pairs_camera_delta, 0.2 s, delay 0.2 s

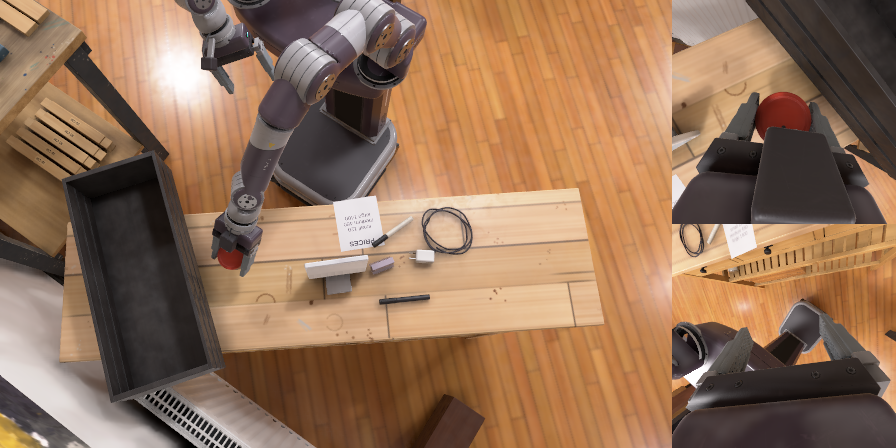R -188 -318 1171, 34 49 80, -94 22 27, 94. L -239 84 1215, -28 68 67, -85 -50 15, 67. Camera 2194, -1 -25 -97

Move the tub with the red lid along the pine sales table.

R: position x=+0 y=+0 z=+0 | L: position x=-3 y=+9 z=+30 rotation rx=-0.9 ry=-0.3 rz=+2.7 grip=-9
